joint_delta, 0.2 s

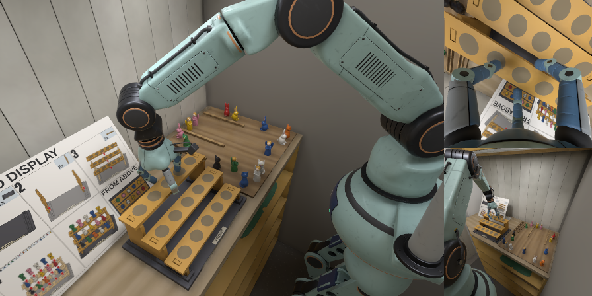R joints -33 43 77 -14 61 -50, 500 282 144, 1 -19 -98, 0 98 -19, 65, tips 0 -40 146, 36 19 147, -36 20 147. Torso joints 309. Base. Camera 118 630 643, 40 -67 -62, -86 -51 0

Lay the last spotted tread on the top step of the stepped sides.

R500500499500501500502t500499500i500501500m500501500 B500500500
